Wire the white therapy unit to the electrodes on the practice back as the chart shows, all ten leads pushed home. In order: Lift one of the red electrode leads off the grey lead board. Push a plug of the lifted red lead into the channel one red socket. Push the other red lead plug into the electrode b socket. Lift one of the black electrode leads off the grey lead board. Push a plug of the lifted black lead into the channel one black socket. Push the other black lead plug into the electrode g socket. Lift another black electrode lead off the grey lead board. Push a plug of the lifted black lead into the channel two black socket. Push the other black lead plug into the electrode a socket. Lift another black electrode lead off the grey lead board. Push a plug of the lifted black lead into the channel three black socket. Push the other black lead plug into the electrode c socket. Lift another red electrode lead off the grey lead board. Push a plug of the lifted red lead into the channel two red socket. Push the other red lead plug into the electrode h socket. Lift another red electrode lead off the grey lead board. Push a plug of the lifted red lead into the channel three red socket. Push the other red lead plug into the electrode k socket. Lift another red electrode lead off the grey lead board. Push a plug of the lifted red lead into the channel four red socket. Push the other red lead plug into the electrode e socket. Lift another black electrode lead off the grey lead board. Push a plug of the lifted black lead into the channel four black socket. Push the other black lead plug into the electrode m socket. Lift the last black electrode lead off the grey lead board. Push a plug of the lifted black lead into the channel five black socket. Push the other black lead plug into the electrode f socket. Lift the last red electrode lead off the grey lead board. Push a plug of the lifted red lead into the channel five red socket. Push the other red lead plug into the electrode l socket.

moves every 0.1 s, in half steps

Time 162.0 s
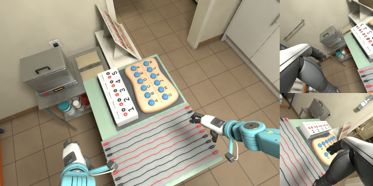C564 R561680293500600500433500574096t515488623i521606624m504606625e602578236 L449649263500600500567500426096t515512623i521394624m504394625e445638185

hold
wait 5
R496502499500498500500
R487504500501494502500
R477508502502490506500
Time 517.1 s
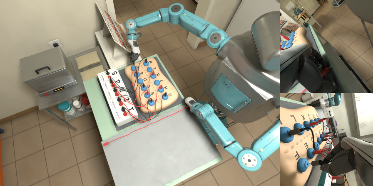C564 R479730422465585461549481415000t513543623i517551625m506544563e549678470 L570762351500600500541500409011t518471606i517434608m507457574e617712267

R500500500
hold
hold
hold
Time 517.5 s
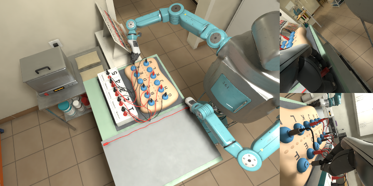C564 R479730422465585461549481415000t513543623i517551625m506545563e549678470 L570762351500600500541500409011t518471606i517434608m507457574e617712267

R497500491509500497500
R494502483521498493500
R493502479526496491500
R493502481525498491500
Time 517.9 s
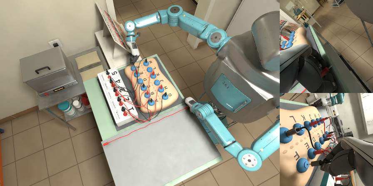C564 R479730420469591471549489414000t513543623i517551625m506545563e546680467 L570762351500600500541500409011t518471606i517434608m507457574e617712267

R496500489515500495500
hold
hold
hold
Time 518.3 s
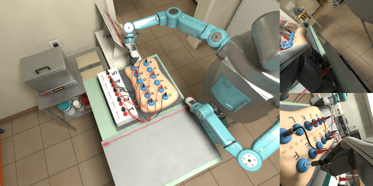C564 R478730419472593477549494413000t513543623i517551625m506545563e544681465 L570762351500600500541500409011t518471606i517434608m507457574e617712267

hold
R499506498502500495500 Li500499500
R497510497506500492500
R497510497
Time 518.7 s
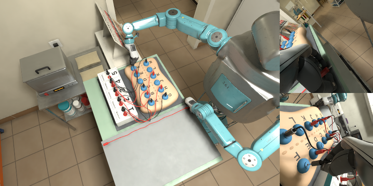C564 R478731418474594479549494413000t513543623i517551625m506545563e543682464 L570762351500600500541500409011t518471606i517434608m507457574e617712267

R499510498
R501510502
R500508500 Li499500501
R500506500t504517493i503482492
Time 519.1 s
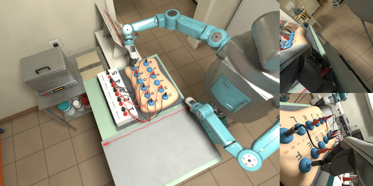C564 R478733418475595479549494413000t513543623i517551625m506545563e543683463 L570762351500600500541500409011t518471606i517434607m507457574e617712267

Rt505519492i504480491
R500500500
Rt504519492i503480490
hold
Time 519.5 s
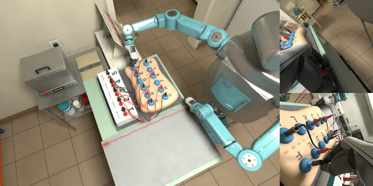C564 R478734418475595479549494413000t513543623i517551625m506545562e543683463 L570762351500600500541500409011t518471606i517434608m507457574e617712267

R497500499501500497500
R497500499502500495500
R497504499
R500506500
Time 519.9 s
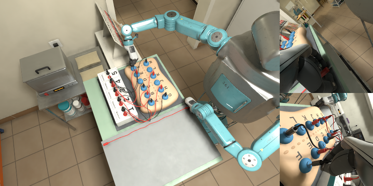C564 R478734418477595480549494413000t513543623i517551625m506545562e542684462 L570762351500600500541500409011t518471606i517434608m507457574e617712267

hold
R500502500
hold
hold
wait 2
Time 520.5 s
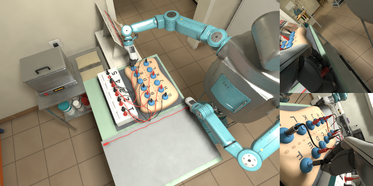C564 R478734418477595480549494413000t513543623i517551625m506545562e542684462 L570762351500600500541500409011t518471606i517434608m507457574e617712267

hold
R500508500501500502500t504517493i503483492
R500516500t505524489i505476488
R501520502501500502500t506528485i506472484
R498518501t506529485
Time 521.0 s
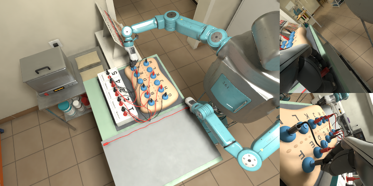C564 R478737418476595481549495413000t512544623i517551625m506545562e542684462 L570762351500600500541500409011t518471606i517434608m507457574e617712267

R499518503
R499518503
Rt508527486
hold
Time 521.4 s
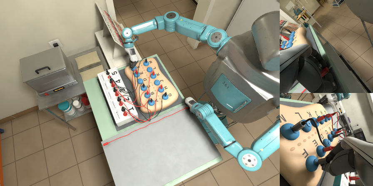C564 R478740419476595481549495413000t510545622i517550625m506545562e542685462 L570762351500600500541500409011t518471606i517434608m507457574e617712267

R501496497
R501490497 Li500499500
R501490497
R499496498
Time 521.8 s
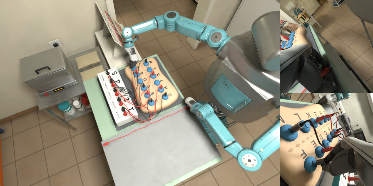C564 R478738418476595481549495413000t510545622i517550625m506545562e542685462 L570762351500600500541500409011t518471606i517434608m507457574e617712267

hold
hold
Rt509526487 Li499500500
Rt507516492i503482490m500499503
Rt506497499i500501498m500499504
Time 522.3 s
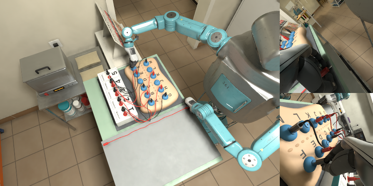C564 R478738418476595481549495413000t510545622i517550625m506545562e542685462 L570762351500600500541500409011t518471606i517434607m507457574e617712267

Rt505483502i498515501m500497509
R498500501t504482502i498516501m500498509 Li499500501
R499498503i498514501m500500507
R499498504501500502500t500493501m500501505
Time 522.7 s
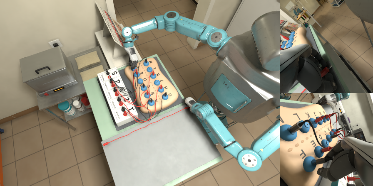C564 R478738418476595481549495413010t516529624i516565625m506543572e542685462 L570762351500600500541500409011t518471606i517434608m507457574e617712267

R502496506498502505500m500501506
R507496508494506515500m500501506
R511496509492510526500
R517494507490510531500m499501502
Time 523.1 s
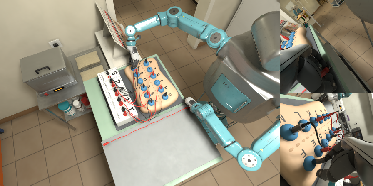C564 R479736420465591479546497411015t515526625i515568625m507544578e548680468 L570762351500600500541500409011t518471606i517435608m507457574e617712267

R517494505490510531500
R514496504490510527500
R512498504493508522500
R508498504496504512500
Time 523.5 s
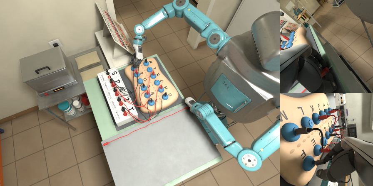C564 R481735421447581477540500408015t515526625i515568625m506544578e556670475 L570762351500600500541500409011t518471606i517434608m507457574e617712267

Rm500500499
hold
R498500501500500500500m500500498
Rm500500498
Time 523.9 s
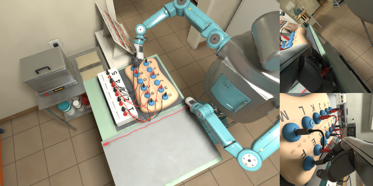C564 R481735421445580477539500408015t515526625i515568625m506544577e557669476 L570762351500600500541500409011t518471606i517434608m507457574e617712267

R499500498m500500497
hold
Rm500499498
Rt500505499i500497500
R496498501t500506500m500499500
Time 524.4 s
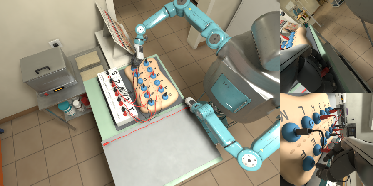C564 R481735421445580477539500408014t515527625i515567625m506544574e557669476 L570762351500600500541500409011t518471606i517435608m507457574e617712267

Ri500496501
R496498501t500504500i500496500
Rt500505500i500495500
Rt500505500i500494500
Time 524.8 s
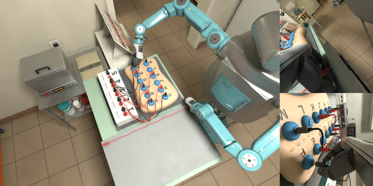C564 R480734421445580477539500408005t515533625i516562625m506543574e557669475 L570762351500600500541500409011t518471606i517434608m507457574e617712267

Ri500495500 Li500499500
Rt500505500i501494500
Rt500505498i501495498m500500499
Rt501512496i502489496m500500497
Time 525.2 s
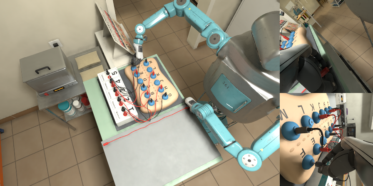C564 R480734421445580477539500408001t515535625i516559626m506543574e557669475 L570762351500600500541500409011t518471606i517434607m507457574e617712267

Rt502518493i503484493
Rm500500497
Ri503483494m500500497
R502500499499500503500t502522491i503478491m500500497 Li499500501
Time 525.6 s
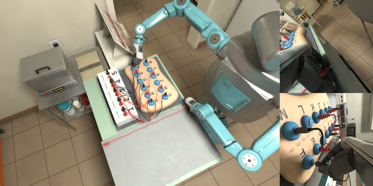C564 R480734421445580477539500408000t515537624i517558625m506544571e557669475 L570762351500600500541500409011t518471606i518434607m507457574e617712267

R504502501498500511500t504530486i505470485m500500497
R507506502498500518500t504531485i504469484m500500497
R506512504m500500497
R501516504m500500497
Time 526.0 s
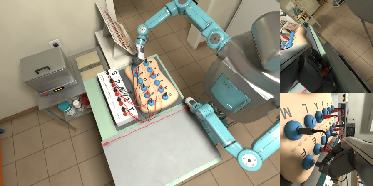C564 R481735421438575475539502408000t515538624i516558625m506544567e559667477 L570762351500600500541500409011t518471606i517434608m507457574e617712267

R499520503500500500500
R497522503m500500497
R497524503
R498524505
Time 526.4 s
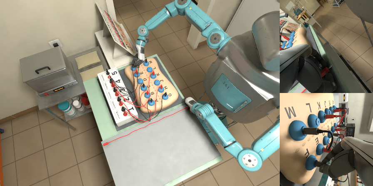C564 R481738421438574475539501408000t514538624i516558625m506544564e558668476 L570762351499600500541500409011t518471606i517434608m507457574e617712267

R498518505t507530485m500501499
R499516503
R498508501 Li500501500
R498504501
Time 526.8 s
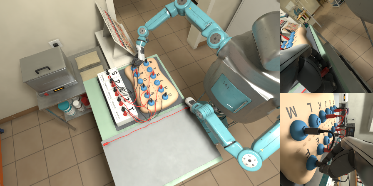C564 R481738421438574475539501408000t514538624i516558625m506545563e558668476 L570762351500600500541500409011t518472606i517434608m507457574e617712267

R500504500
R500504500
hold
hold
Rt504520492i504479491 Lt500496500i501504500
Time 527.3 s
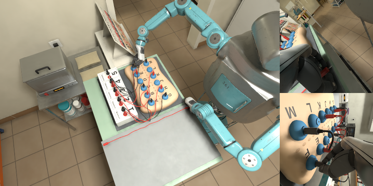C564 R481737421438574475539502408000t515538624i516558625m506545563e558668476 L570762351500600500541500409011t518471606i517435608m507457574e617712267

Rt501505499i501495499 Lt500495500i501505500
Rt500499500i500501500
Rt500499500i500502500 Li500505500
Rt501499500i500502500 Li500505500
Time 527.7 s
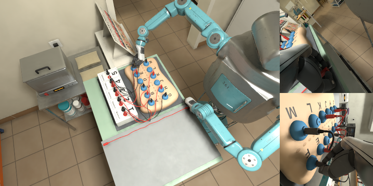C564 R481738421438575475539502408002t514535624i516561626m506545563e558668476 L570762351500600500541500409004t518467607i518440608m507457574e617712267

Rt501498500i500502500
Rt501492500i500506500m500500502 Lt500500499i500501499
Rt500488499i499510499m500500504 Lt500496497i501504497m500500497
Rt500491500i499507500m500499504 Lt501492496i502507496
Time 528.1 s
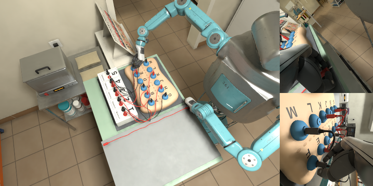C564 R481738421438575475539502408014t515527624i516568625m506545565e558668476 L570762351500600500541500409002t518467606i518442607m507457573e617712267

Rm500499507 Lm500500497
Rm500499506 Lt501492497i501508497m500500497
Rm500501504 Lt501492497m500500497
Rm500500502 Lt501491496m500500497
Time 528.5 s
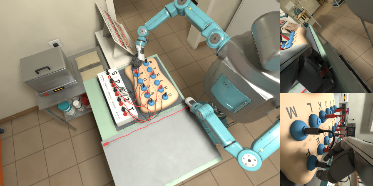C564 R481738421438575475539502408018t515524624i515570626m506544571e558668476 L570762351500600500541500409001t518466606i519443607m507457569e617712267

R500496500m500500502e503506503 Li502508496m500500497
R503490501m500500502
R504482501m500500502 Lm500500497
R508476504 L500500500
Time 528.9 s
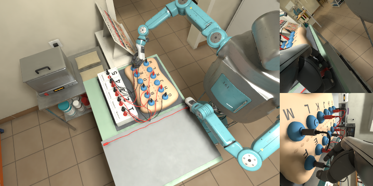C564 R482735421438575475539502408017t515524624i515570626m506543573e560668477 L570762351500600500541500409001t518465606i520443607m507456566e617712267

R508466504 L500496500m500500497
R510454503e520488510 L500490500
R512444504 L500480500
R514438504 L499468496m500499499
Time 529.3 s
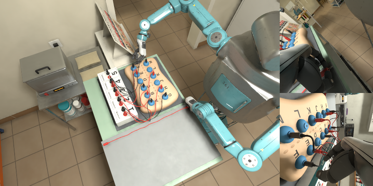C564 R484725422438575475539502408017t515524624i515570626m506543574e564665479 L570759351500600500541500409001t518465606i520443607m507456564e616711267

R516436499 L495454491498502507500
R521442488e524486509 L492442482496506514500
R526458472500498500500e519492506 L486428471495508521500e500452470
R532474457 L481416464493510528500e505444465
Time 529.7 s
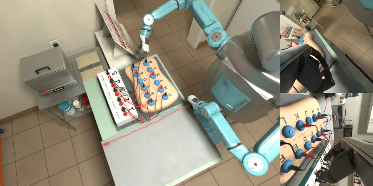C564 R489714418438575475539502408017t515524624i515570626m506543574e569661481 L567745346487599497537502407001t518465606i520443607m507456563e616704263

R537490443499496498500 L479410458492510530500e509444465
R544502432501494497500 L479410458493510530500e514448466
R544504425501494497500 L480408460493510530500
R544506425499496498500 L479404463493510530500
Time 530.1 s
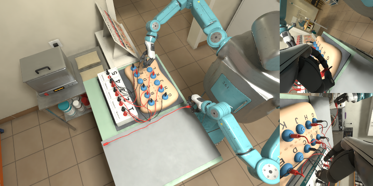C564 R498714404440576474542502409017t515524624i515570626m506543574e569659480 L562725337465593494529505404001t518465606i520443607m507456563e618692255

R542506426499496498500 L479402463493510528500
R542506426499496498500 L479400465492510526500
R542504426499494498500 L479398465492510526500
R542504426499494498500 L479398465493508528500
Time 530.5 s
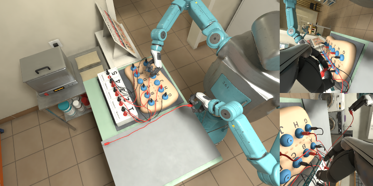C564 R507715388442577472545502411017t515524624i515570626m506543574e564659478 L557703329446584492521504402001t518465606i520443607m507456563e622681251

R542506426501496497500 L477400464493508528500
R542506426501496496500 L477400464495510527500
R540506427499494496500 L477398464495510527500
R540506425499494498500 L477398465493508528500
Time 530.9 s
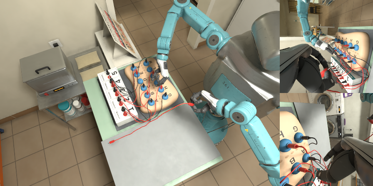C564 R516717372445578470549501413017t515524624i515570626m506543574e554668474 L552681322430571493513504401001t518465606i520443608m507456563e625673248

R538506426 L477400465492508526500e511460496
R538504426499498498500e449626439 L479402465494508525500
R540504425501496497500e450618424 L481404469495508523500
R541506424501496497500 L485410476496506518500t502491496i500509495
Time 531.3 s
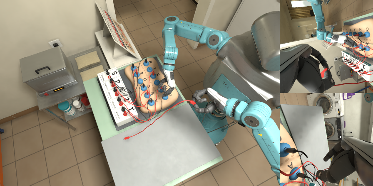C564 R525718356447579469551501414017t515524624i515570626m506543574e543693461 L547659315418558495507501400001t518465606i520443608m507456563e627665247

R543504422499496498500 L491420486498504511500
R545504423499496498500 L494430494498502507500
R546504425502496499500 L492442496
R543508428502496499500 L490454497
